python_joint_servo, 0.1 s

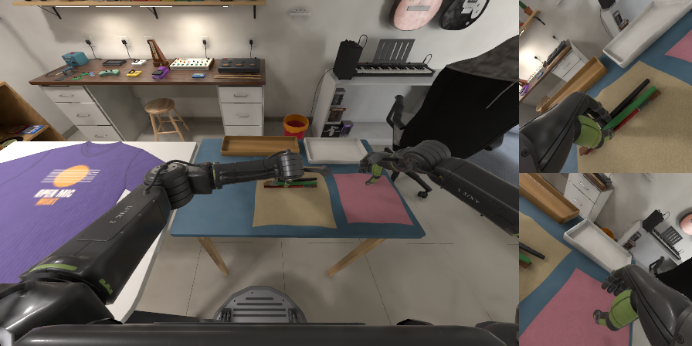R joints 45 71 -50 102 -123 58 -146, 511 -390 849, 0 0 -100, 100 -2 0, 42, tips 15 18 124, 21 75 125, 4 75 125, -12 76 122, -27 78 109. L joints 70 1 -87 81 34 -80 77, 515 -105 808, 0 1 -100, -100 10 0, 8, tips 15 -35 125, 21 -59 126, 4 -57 125, -12 -54 122, -28 -54 109. Torso joints 368. Base. Head 0 49. Camera 101 -3 1334, 66 0 -75, 0 -100 0
right.servo_j([0.790, 1.237, -0.873, 1.787, -2.152, 1.007, -2.555])
right.gripper.move(0.042)
right.move_thumb(0.015, 0.018, 0.124)
right.move_index(0.021, 0.075, 0.125)
right.move_middle(0.004, 0.075, 0.125)
right.move_ring(-0.012, 0.076, 0.122)
right.move_little(-0.027, 0.078, 0.109)
left.servo_j([1.217, 0.017, -1.523, 1.409, 0.585, -1.396, 1.346])
left.gripper.move(0.008)
left.move_thumb(0.015, -0.035, 0.125)
left.move_index(0.021, -0.059, 0.126)
left.move_middle(0.004, -0.057, 0.125)
left.move_ring(-0.012, -0.054, 0.122)
left.move_little(-0.028, -0.054, 0.109)
torso.move(0.368)
base.move(0.000, 0.000, 0.000)
head.move(0.002, 0.850)

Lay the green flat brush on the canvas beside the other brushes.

right.servo_j([0.789, 1.238, -0.872, 1.787, -2.151, 1.006, -2.555])
right.move_index(0.021, 0.076, 0.125)
left.servo_j([1.212, 0.017, -1.525, 1.404, 0.579, -1.389, 1.347])
left.gripper.move(0.000)
left.move_thumb(0.014, -0.043, 0.122)
left.move_index(0.021, -0.054, 0.124)
left.move_middle(0.004, -0.055, 0.124)
left.move_ring(-0.013, -0.053, 0.121)
left.move_little(-0.028, -0.055, 0.109)
